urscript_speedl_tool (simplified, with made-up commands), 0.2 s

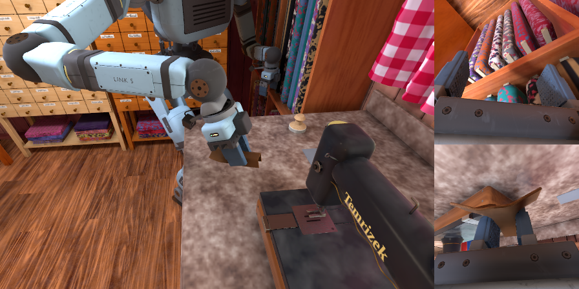R 45 330 368, 39 91 -16, 38 0 92, 23. L 260 531 1098, 0 100 0, 64 0 77, 94. Camera 1391, 0 63 78, 100 1 0

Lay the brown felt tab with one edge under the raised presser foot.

right: speedl(in_tool([-0.169, -0.190, 0.080, -0.42, -0.01, -0.81]), a=5)
right: rq_move(206)
left: speedl(in_tool([0.000, 0.000, 0.000, 0.00, 0.00, 0.00]), a=5)
left: rq_move(0)
